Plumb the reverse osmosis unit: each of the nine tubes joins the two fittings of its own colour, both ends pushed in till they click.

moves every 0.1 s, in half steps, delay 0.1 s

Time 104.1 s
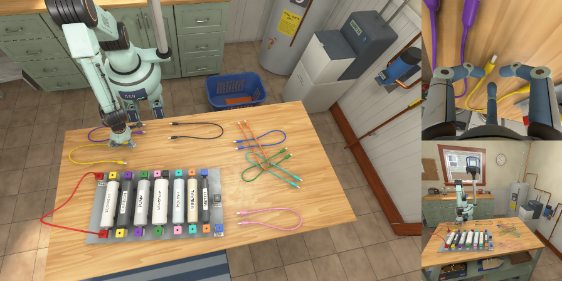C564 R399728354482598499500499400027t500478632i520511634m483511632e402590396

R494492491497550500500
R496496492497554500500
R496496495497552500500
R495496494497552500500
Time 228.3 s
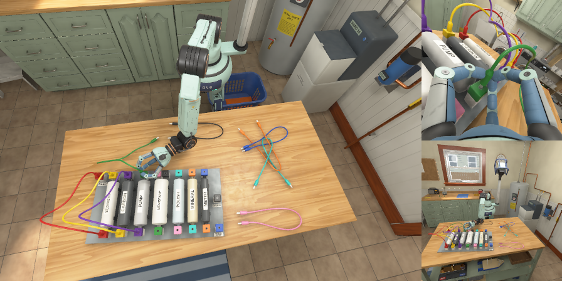C564 R430713313422507438438505579006t500481632i506504632m495504633e487631390

R500510500
R500512500
R500514500t499516489i489487486m509488490
R500514500
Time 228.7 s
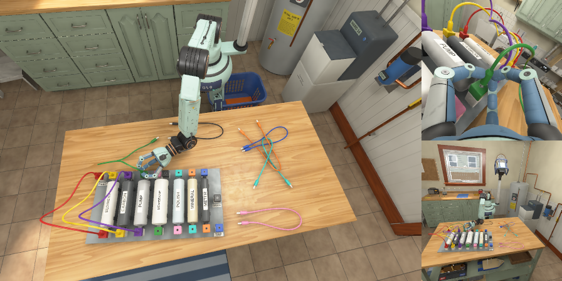C564 R430714313422507438438505579006t500480632i507503632m496504633e487632390

hold
Rm508489492
hold
hold
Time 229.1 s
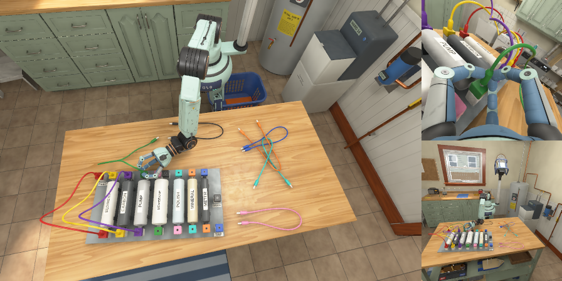C564 R430715313422507438438505579006t500480632i507503632m496504632e487632390

R498508499503498500500
R498506499509498492500t499523482i482484479m516485483
R498506499512500484500t499526479i479483474m519483478
R500506500514500481500t499526478i478483473
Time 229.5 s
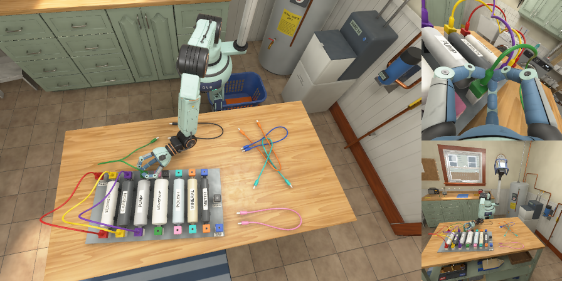C564 R430715313423513438438504578006t500480632i507503632m496504632e487630390

R500504500517500477500t499523481
R500504500518500479500t499523481
R500504503518500479500
R502504504517500480500
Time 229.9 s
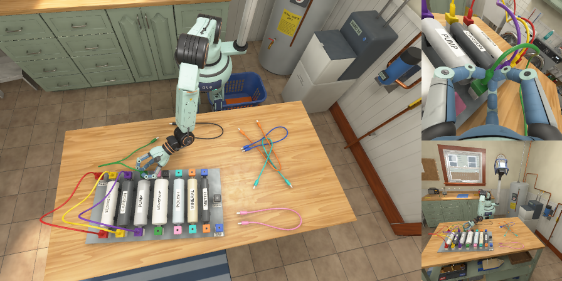C564 R430715312426531441439504579005t500481632i507503632m496504632e487622393

R502506504515500479500
R503512502511500486500
R503518502
R505524504
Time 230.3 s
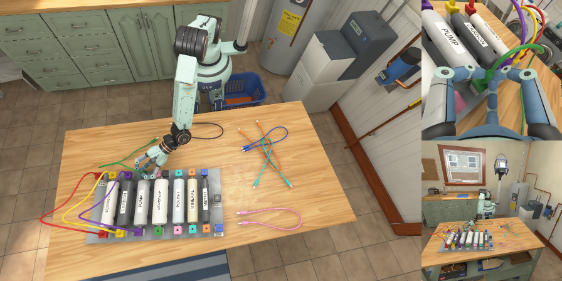C564 R430716312430543444439505579005t500481632i507503632m496504632e486617396

R502532504t500522484i474486471m523485471
R502536504
R502540504
R502544504
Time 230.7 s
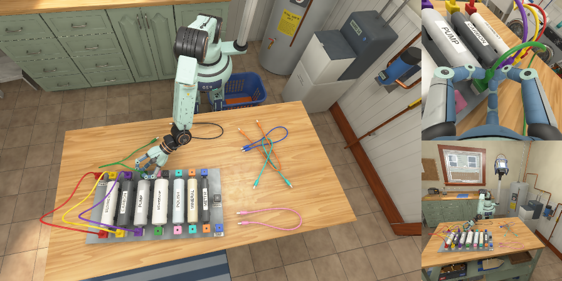C564 R430717312430543443439506579006t500481632i508503632m498504632e486618395

R502548504
R500546503
Rm519485472
R498532499
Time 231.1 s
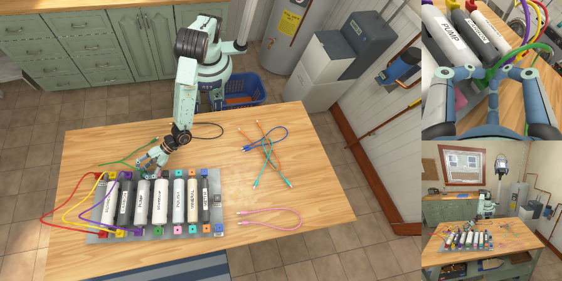C564 R430718313430543443439506579006t500481632i510503631m500504631e486619395

R498522499
R498514499
R500506500
R500504500
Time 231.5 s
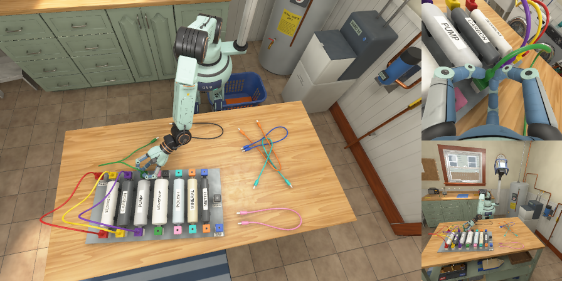C564 R430718313430544444439505579006t500481632i509503631m499504632e486619396

hold
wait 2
R500502500t500512493i484492488m512491487
R500498500t500499500i499500500m501500500
R500494500t500498500i502501500m499501500
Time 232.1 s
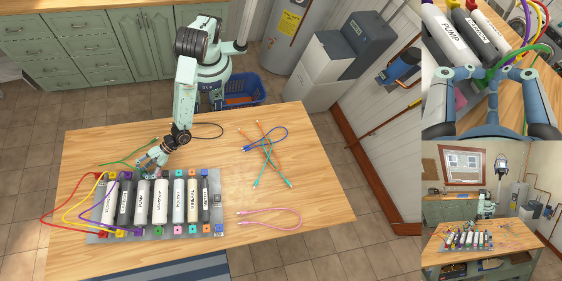C564 R430718313430544444439504579006t500480632i508504632m498505632e486618396

R500490500t500496500i504501500m497502500
R506492505t500496499i506503499m491504499
R516498512t500498500i506503500m489503499
R534494528t500502500
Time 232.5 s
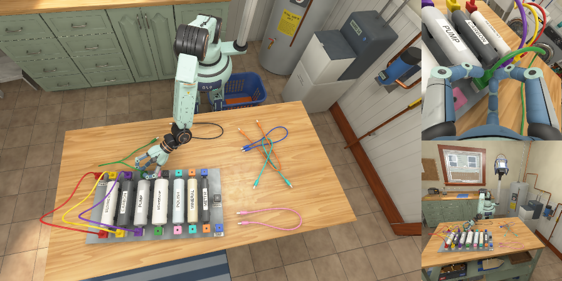C564 R431716314430544444439504579017t500476632i513506632m492508632e486617396

R553484542t500506501i502502501
R569472551
R578470555498502499500t500504500
R574478545492508491500
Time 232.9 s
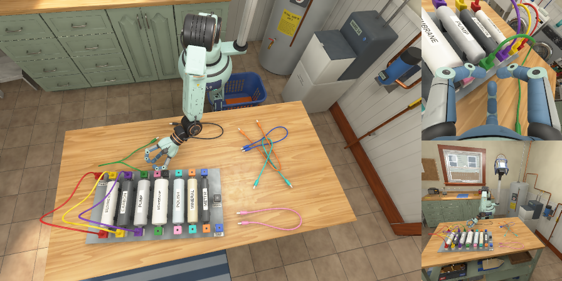C564 R446711325430544444439505579020t500481633i516509633m485510632e495607401

R563490529485516484500
R551498518475524477500
R540500513470530470500
R536500512467532468500
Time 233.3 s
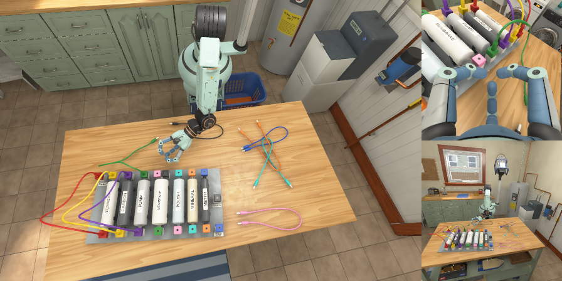C564 R457710330429547447455528585020t500482632i516509633m485510632e502603404

R536500512467532468500
R535500513467530471500
R536500512465532469500
R536500512467532471500
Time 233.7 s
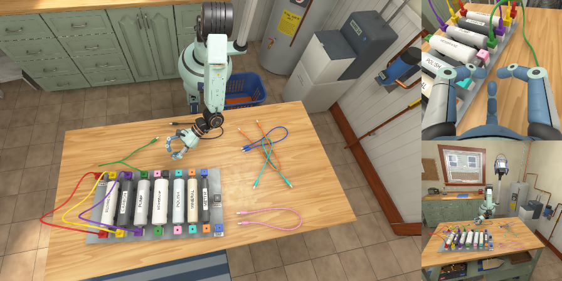C564 R464710332429551451482554582020t500482632i516509633m485510632e506602405

R534500511467532471500
R534500511467534471500
R534500511469534472500
R536500512469534472500
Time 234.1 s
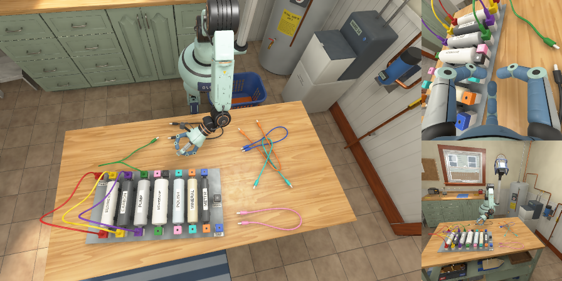C564 R473710335429556456519574564020t500482632i516509633m485510632e511600407

R534500511469534472500
R534500511467536473500
R534500511467536473500
R534500511467536473500
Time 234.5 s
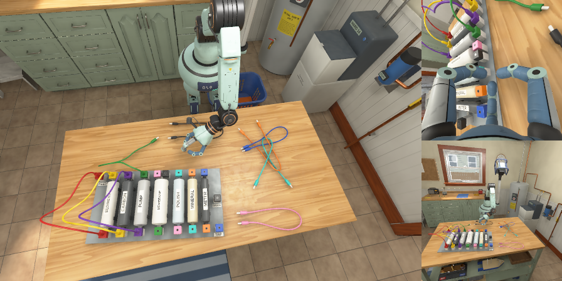C564 R479710338430560461546579540020t500482632i516509633m485510632e513599408

R534500511469536472500
R533500512470538473500
R533500512469538475500
R534500511469538475500
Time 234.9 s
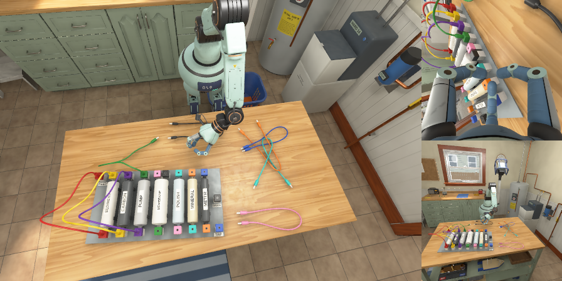C564 R487710340433565465568573506020t500482632i516509633m485510632e516597410

R534498511469540475500
R534498511472540474500
R534500511472540474500
R532500511472540477500
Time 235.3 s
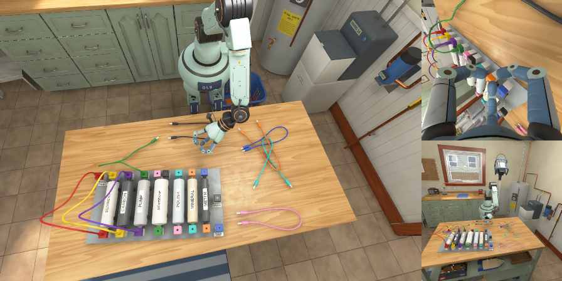C564 R495710343437571470577553465020t500482632i516509633m485510632e519595413

R533500512472542477500
R533500512473542475500
R533500509475542477500
R533498509475544477500
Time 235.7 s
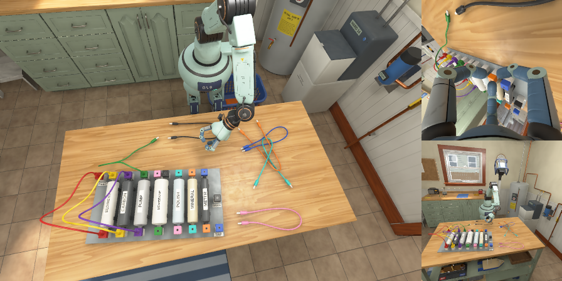C564 R503710346441577474568529433020t500482632i516509633m485510632e521594414

R530498510475542479500
R520500507487526488500
R506502502496508495500
R500502500
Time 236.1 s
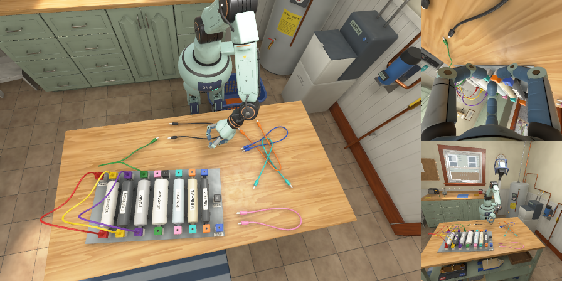C564 R507710347444580477555515418020t500482632i516509633m485510632e522594415

hold
R502500501498502499500
R514498505490520493500
R526498509482536484500
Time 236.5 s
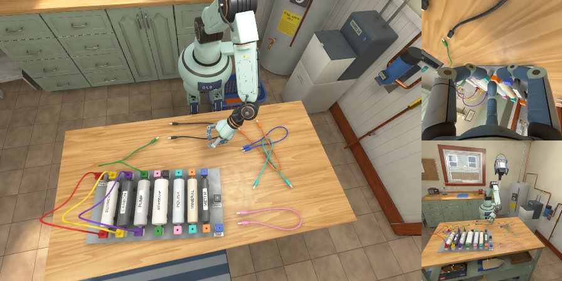C564 R507710348445580477553513416020t500482632i516509633m485510632e522594415

R533500509478544479500
R534500511478546479500
R533500512480548480500
R532500511480548480500
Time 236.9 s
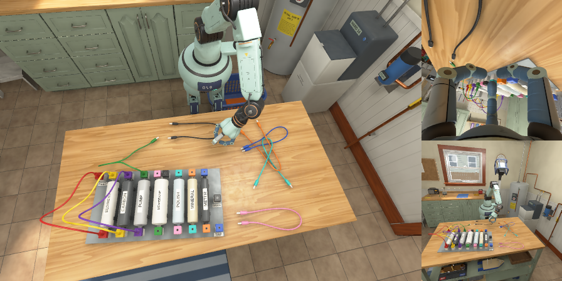C564 R515710350451585482523493403020t500482632i516509633m485510632e523593417

R533500509483548480500
R534498511483550480500
R532498511484548481500
R532500511484550481500
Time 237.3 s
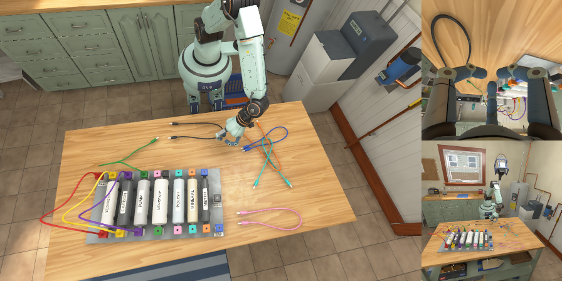C564 R522709353458590487485479403020t500482632i516509633m485510632e523592418

R532500511484550481500
R533500509486550482500
R533500512487552483500
R533500512489552484500
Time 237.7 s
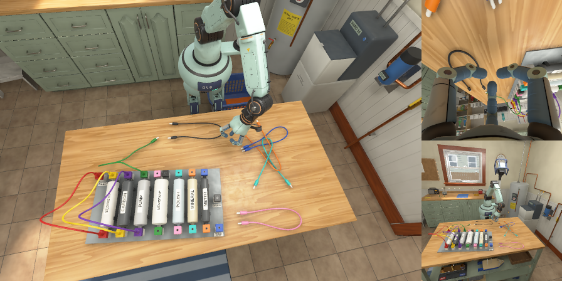C564 R529709355467594491447474419020t500482632i516509633m485510632e524591419

R533500509492550484500
R533500509492550484500
R532500511492552484500
R532500511494554485500
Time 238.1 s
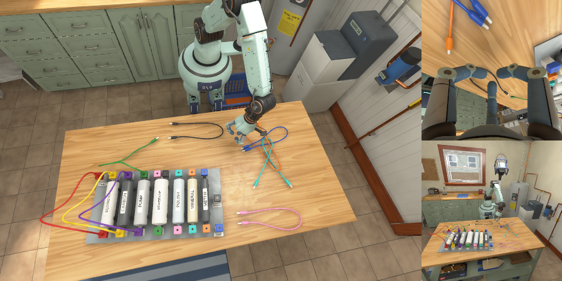C564 R537710358477597496415478452020t500482632i516509633m485510632e524591420

R532500511496554485500
R533500512498552486500
R534498511498554486500
R533498509500554487500
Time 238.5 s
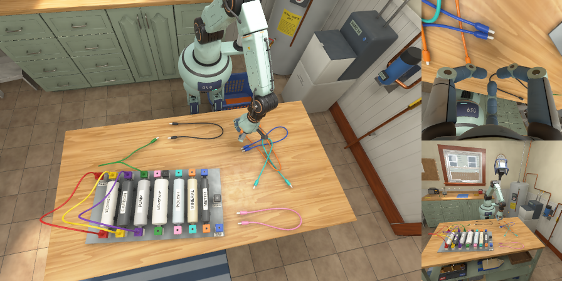C564 R544710361486599501402486485020t500482632i516509633m485510632e525591420

R532500511501554488500
R532500511501552488500
R533500509503554490500
R533500509506554489500
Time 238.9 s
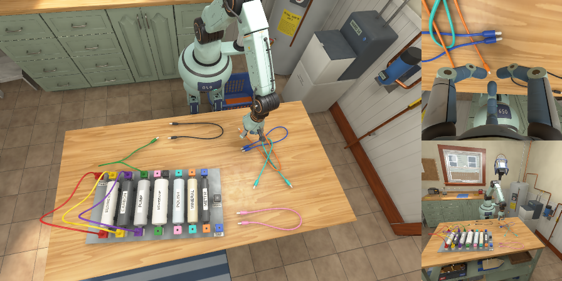C564 R551709363496600505404495526020t500482632i516509633m485510632e525591420

R532500511506554489500
R530500513507552490500
R526500509506542492500
R518500506504530495500
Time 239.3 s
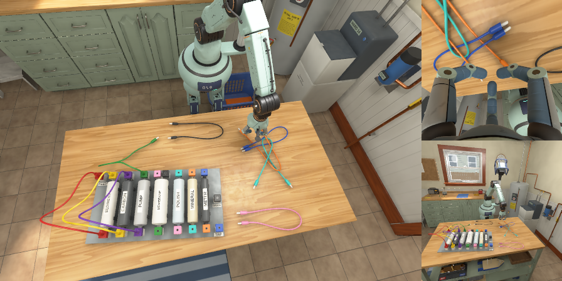C564 R559709366507599510422499563020t500482632i516509633m485510632e525591420

R510500503502516497500
hold
hold
R499500502500500500500
hold
